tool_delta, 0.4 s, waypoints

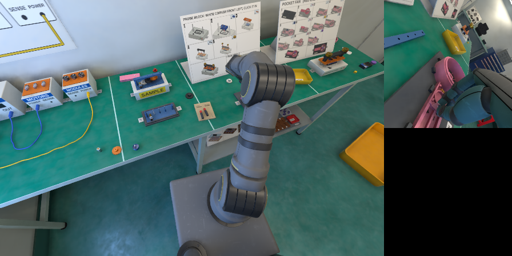R 293 565 555, 17 98 -12, 93 -12 34, 0, tips 12 34 104, 17 44 105, 3 45 105. Base. Camera 603, 0 84 54, 100 0 0

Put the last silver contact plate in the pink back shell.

R501502505500500500500t500505498i500497499m500497498
